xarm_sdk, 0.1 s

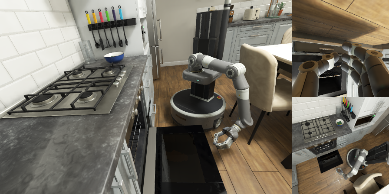R 418 449 237, 82 -29 -50, 34 94 0, 5, tips 0 -15 176, 30 13 178, 0 13 178, -30 13 178. Camera 1226 720 1159, -50 -70 -51, -76 64 -12
arm.set_servo_cartesian([418.0, 448.8, 236.6, 179.6, 60.3, 159.8])
arm.set_gripper_position(26)
arm.move_thumb(0.0, -15.2, 175.7)
arm.move_index(30.3, 12.6, 178.1)
arm.move_middle(0.0, 12.7, 177.9)
arm.move_ring(-30.3, 12.8, 178.0)

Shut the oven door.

arm.set_servo_cartesian([418.0, 448.9, 213.4, 179.6, 60.3, 159.8])
arm.set_gripper_position(27)
arm.move_thumb(0.0, -15.4, 175.5)
arm.move_index(30.3, 12.9, 178.2)
arm.move_middle(0.0, 13.0, 178.0)
arm.move_ring(-30.3, 13.2, 178.4)
